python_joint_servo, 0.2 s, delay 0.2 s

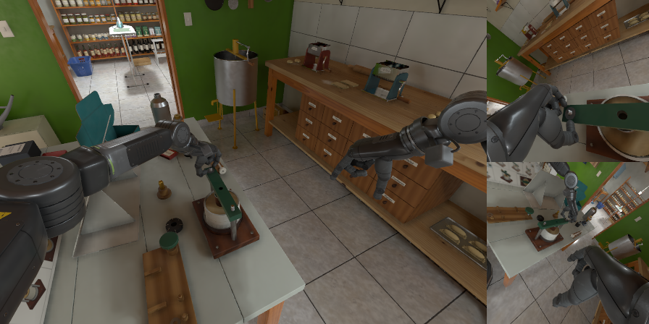R joints 66 75 -49 113 96 -72 -9, 420 -300 314, 1 0 -100, 71 70 1, 55, tips 15 0 126, 19 97 127, 6 44 91, -10 40 66, -21 39 59. L joints 87 10 -104 42 106 -42 -13, 674 46 166, 0 0 -100, -77 64 0, 18, tips 17 -24 106, 17 -70 108, 6 -44 74, -10 -40 66, -22 -39 59. Torso joints 361. Base. Camera 81 -11 665, 78 -8 -62, -10 -99 0
right.servo_j([1.158, 1.303, -0.858, 1.970, 1.680, -1.250, -0.151])
right.gripper.move(0.055)
right.move_thumb(0.015, 0.000, 0.126)
right.move_index(0.019, 0.097, 0.127)
right.move_middle(0.006, 0.044, 0.091)
right.move_ring(-0.010, 0.040, 0.066)
right.move_little(-0.021, 0.039, 0.059)
left.servo_j([1.523, 0.178, -1.809, 0.732, 1.850, -0.727, -0.220])
left.gripper.move(0.018)
left.move_thumb(0.017, -0.024, 0.106)
left.move_index(0.017, -0.070, 0.108)
left.move_middle(0.006, -0.044, 0.074)
left.move_ring(-0.010, -0.040, 0.066)
left.move_little(-0.022, -0.039, 0.059)
torso.move(0.361)
base.move(0.000, 0.000, 0.000)

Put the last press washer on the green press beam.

right.gripper.move(0.070)
right.move_thumb(0.015, -0.012, 0.123)
right.move_index(0.015, 0.105, 0.124)
right.move_middle(0.006, 0.043, 0.074)
left.move_little(-0.021, -0.039, 0.059)
